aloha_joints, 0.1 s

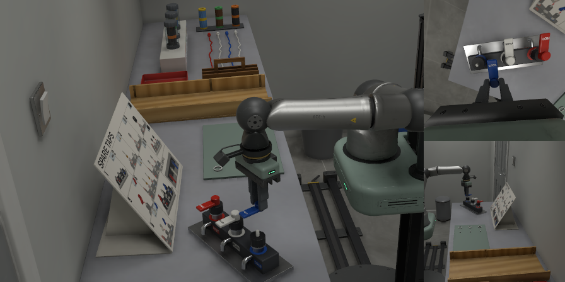R joints -95 70 -95 96 -111 -93 148, 406 376 948, -1 -1 -100, 49 -87 1, 21. Torso joints 456. Base. Camera 488 1516 1710, 1 -89 -46, -100 3 -8
[-1.656, 1.219, -1.659, 1.671, -1.940, -1.624, 2.585, 0.19, 0.456, 0.000, 0.000, 0.000]

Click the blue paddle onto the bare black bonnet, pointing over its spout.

[-1.621, 1.237, -1.635, 1.541, -1.904, -1.646, 2.642, 0.00, 0.456, 0.000, 0.000, 0.000]
